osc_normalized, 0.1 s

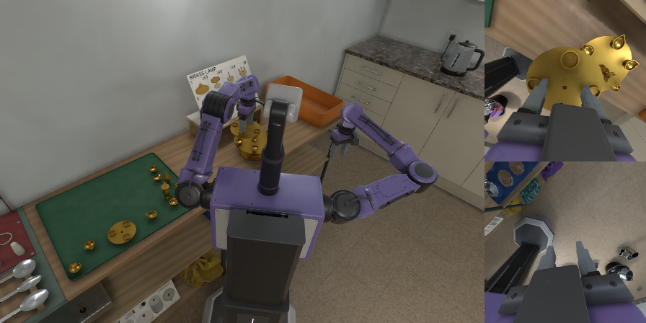R 457 -309 1029, 0 0 -100, 42 -91 0, 42. L 559 113 1057, 0 0 -100, 94 -33 0, 67. Base. Camera -558 38 1832, 74 6 -67, 11 -99 4

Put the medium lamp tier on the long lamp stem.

[0.000, 0.000, 0.000, 0.000, 0.000, 0.000, 0.10, 0.000, 0.000, 0.000, 0.000, 0.000, 0.000, -0.69, 0.000, 0.000, -0.015]
